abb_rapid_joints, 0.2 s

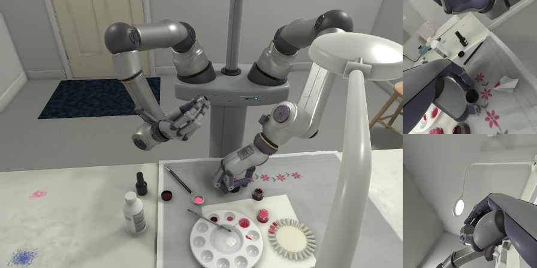R joints 15 62 117 -79 -109 100, 515 -115 972, -21 74 64, 98 17 13, 22, tips 18 30 137, 24 68 138, 6 69 138, -11 27 70. L joints -5 61 83 -148 -28 83, 597 -11 759, 0 0 -100, -30 96 1, 44, tips 16 -21 136, 25 -81 138, 6 -82 138, -11 -30 88. Camera 1174 -88 1372, -80 -3 -60, -4 100 1
T_ROB_R: MoveAbsJ [15.5,62.5,117.4,-79.4,-108.5,99.9], vmax, fine, tool0;
T_ROB_R: g_MoveTo 21.7;
T_ROB_R: Set_thumb [18.1,30.3,136.9];
T_ROB_R: Set_index [23.9,68.1,138.4];
T_ROB_R: Set_middle [5.5,69.0,138.4];
T_ROB_R: Set_ring [-11.0,27.4,70.4];
T_ROB_L: MoveAbsJ [-4.7,61.2,82.7,-148.5,-28.2,83.1], vmax, fine, tool0;
T_ROB_L: g_MoveTo 43.7;
T_ROB_L: Set_thumb [16.3,-21.4,136.3];
T_ROB_L: Set_index [25.2,-81.5,137.6];
T_ROB_L: Set_middle [5.5,-81.7,137.5];
T_ROB_L: Set_ring [-10.9,-30.4,88.4];

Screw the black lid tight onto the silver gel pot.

T_ROB_R: g_MoveTo 6.5;
T_ROB_R: Set_thumb [19.4,62.6,125.4];
T_ROB_R: Set_index [22.0,50.7,132.2];
T_ROB_R: Set_middle [5.5,51.6,130.3];
T_ROB_R: Set_ring [-10.9,27.4,70.6];
T_ROB_L: g_MoveTo 35.7;
T_ROB_L: Set_thumb [16.3,-25.3,136.3];
T_ROB_L: Set_index [25.2,-77.5,137.6];
T_ROB_L: Set_middle [5.5,-77.8,137.5];
T_ROB_L: Set_ring [-10.9,-30.2,88.4];
